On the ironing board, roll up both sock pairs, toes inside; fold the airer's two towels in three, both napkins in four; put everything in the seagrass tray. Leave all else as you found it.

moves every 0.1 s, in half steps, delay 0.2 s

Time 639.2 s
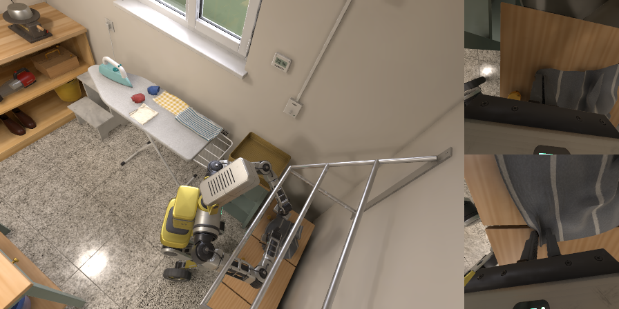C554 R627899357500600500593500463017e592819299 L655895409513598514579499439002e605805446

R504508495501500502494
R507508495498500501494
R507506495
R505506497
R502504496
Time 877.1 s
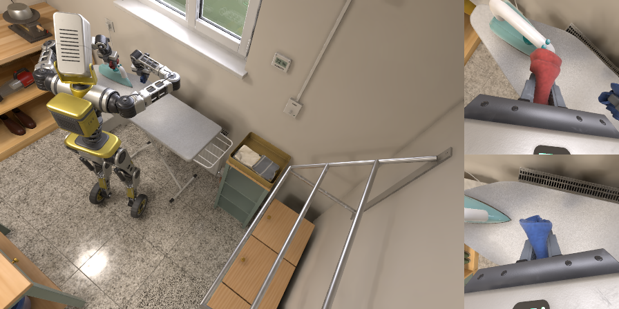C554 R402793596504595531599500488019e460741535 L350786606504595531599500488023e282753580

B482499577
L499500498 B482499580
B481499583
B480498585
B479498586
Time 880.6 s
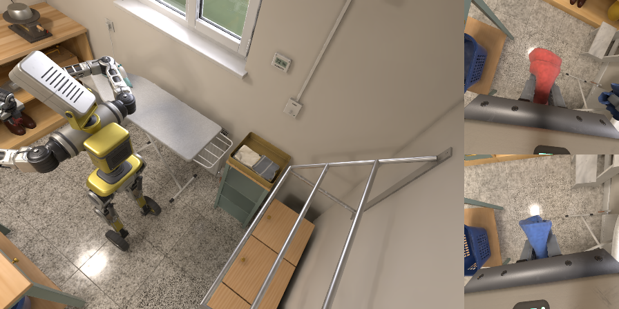C554 R298793511472595513542500591018e369742548 L273786465472595513542500591023e275753391

B430500500
B428500501
B428500501
B429500500
R500500500 B430500500
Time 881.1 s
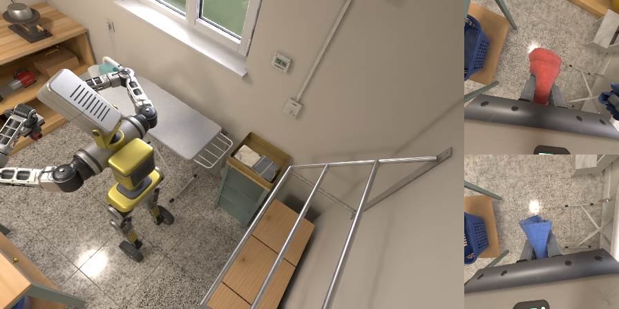C554 R329793491472595513542500591018e399742529 L304786445472595513542500591023e305753371

B432500500
B435500500
B439500500
B444500500
B451500500
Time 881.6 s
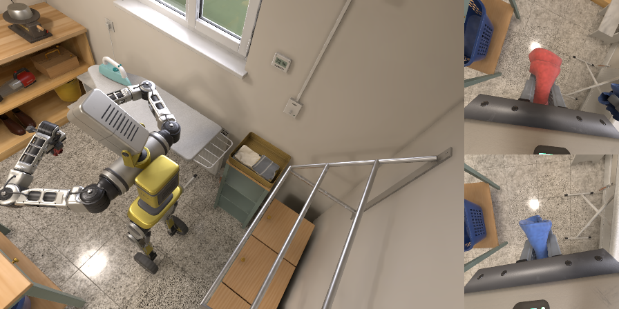C554 R360793472472595513542500591018e431742509 L334786426472595513542500591023e336753352

B458500500
B465500500
B473500500
B481500500
B489500500
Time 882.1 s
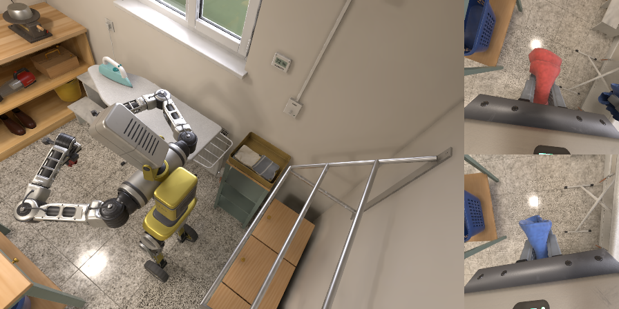C554 R380793459472595513542500591018e452742496 L354786413472595513542500591023e358753338

B496500499
B500500494
B501500487
B500500478
L501500502500502500500 B500500471
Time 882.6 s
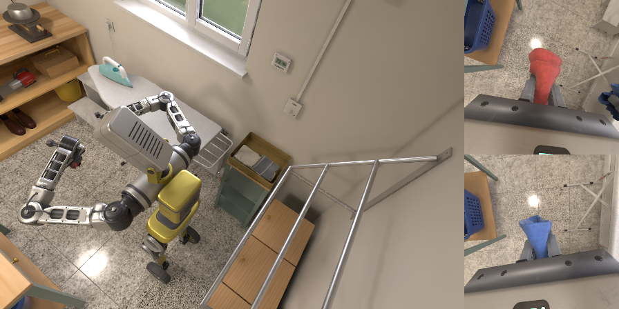C554 R384793458472595514543500590018e457742493 L358786413472595514543500590023e362753336

R503500500 B500500463
R501500502 L501500502 B500500457
L501500502 B499500450
B499500444
B500500438
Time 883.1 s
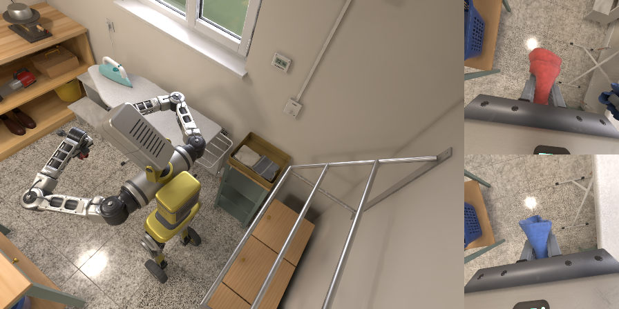C554 R395793470474595517554500584018e471742495 L363786428474595517555500584023e358753350

R501500502500502500500 L501500502 B501500433
B500500428
B500500424
B500500421
B500500418
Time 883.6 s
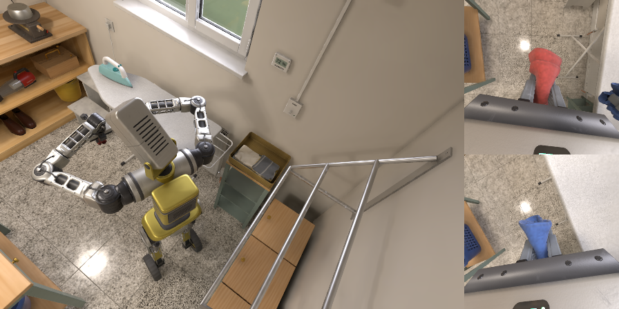C554 R421793487479595523574500568018e499742493 L380786454479595523573500568023e355753378

B500500416
R502500499 L500498500500500500497 B500500415
L500498500500500500496 B500500414
L500500500 B500500414
B500500416
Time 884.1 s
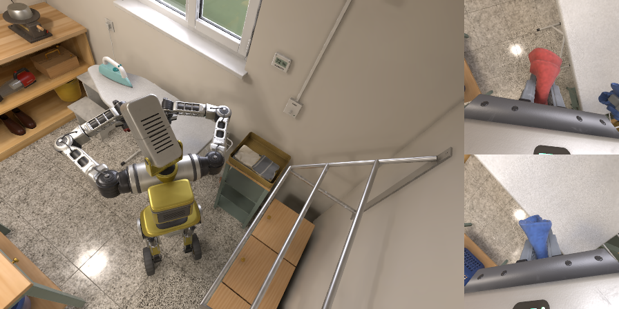C554 R457793499487595528591500542018e533742481 L408786480487595528590500543020e362753415

B500500418
B500500419
B500500422
B500500426
B500500431
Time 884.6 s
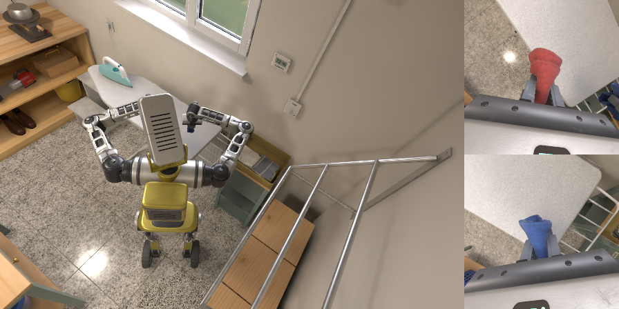C554 R495793499496595531599500513018e562742459 L443786496496595531599500513020e379753448

B500500435
B500500440
R498500501 B500500446
B500500453
L497500500 B500500460
